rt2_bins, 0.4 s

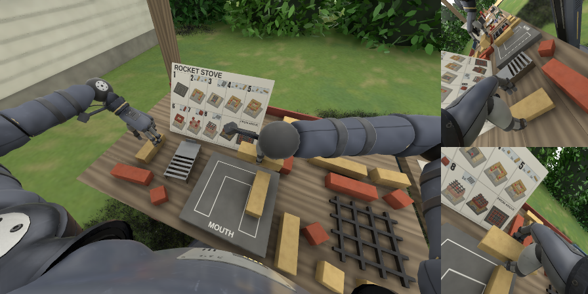R 424 -60 932, 0 0 -100, 98 -19 0, 42, tips 15 17 125, 24 74 125, 7 74 125, -10 43 56, -22 42 51. L 440 387 875, 0 0 -100, 12 99 0, 66, tips 15 -6 125, 24 -87 125, 6 -88 126, -10 -40 66, -22 -39 60. Base. Camera 124 16 1340, 59 12 -80, 21 -98 0

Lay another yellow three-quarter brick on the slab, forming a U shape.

0 107 180 114 127 128 130 184 128 128 128 127 129 129 128 128 128 128 128 128 128 128 128 129 134 126 128 128 128 78 128 128 128 128 128 128 128 128 128 128 128 128 128 128 128 128 128 128
